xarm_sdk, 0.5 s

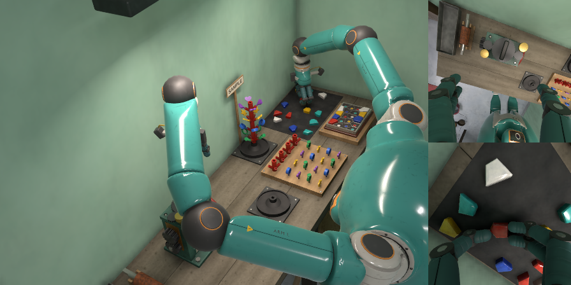R 400 -685 5, 0 0 -100, -53 85 0, 25, tips 0 -21 130, 12 21 131, -12 21 130. L 501 79 308, 0 0 -100, 0 -100 0, 126, tips 0 75 145, 12 -74 147, -12 -74 147. Base. Camera 78 821 1080, 34 -70 -63, -93 -34 -13
right.set_servo_cartesian([400.1, -684.7, 5.1, -180.0, 0.2, -148.1])
right.set_gripper_position(168)
right.move_thumb(0.0, -21.4, 129.7)
right.move_index(11.5, 20.6, 130.5)
right.move_middle(-11.5, 20.6, 130.3)
left.set_servo_cartesian([501.0, 78.6, 307.5, 179.9, 0.1, 0.2])
left.set_gripper_position(850)
left.move_thumb(0.0, 75.1, 145.4)
left.move_index(11.5, -74.0, 146.6)
left.move_middle(-11.5, -74.0, 146.5)
base.move(0.0, 0.0, 0.0)

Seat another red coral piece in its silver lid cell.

right.set_servo_cartesian([399.2, -684.8, 7.1, -180.0, 0.2, -148.1])
right.set_gripper_position(133)
right.move_thumb(0.0, -19.2, 128.0)
right.move_index(11.5, 16.6, 129.5)
right.move_middle(-11.5, 16.5, 130.1)
left.set_servo_cartesian([500.9, 78.6, 307.6, 179.9, 0.1, 0.2])
base.move(-0.1, 0.1, 0.0)
